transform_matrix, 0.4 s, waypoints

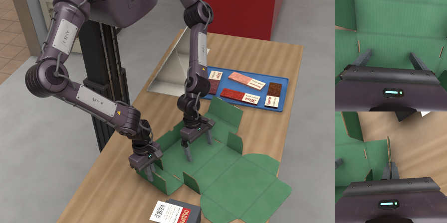R 337 -327 57, 20 -5 -98, -21 -98 1, 2. L 407 -98 17, 25 -6 -97, -22 -97 0, 110. Base. Camera 908 -1052 1168, -42 62 -66, 85 52 -5
right matrix: 0.956 -0.212 0.203 0.337 -0.205 -0.977 -0.052 -0.327 0.209 0.008 -0.978 0.057; gripper: 0.002
left matrix: 0.941 -0.224 0.253 0.407 -0.217 -0.975 -0.058 -0.098 0.259 0.000 -0.966 0.017; gripper: 0.110
base: 0.000 0.000 0.000

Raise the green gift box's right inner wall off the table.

right matrix: 0.967 -0.205 0.149 0.340 -0.156 -0.945 -0.288 -0.317 0.200 0.256 -0.946 0.056; gripper: 0.000
left matrix: 0.942 -0.224 0.250 0.407 -0.217 -0.975 -0.055 -0.096 0.256 -0.002 -0.967 0.011
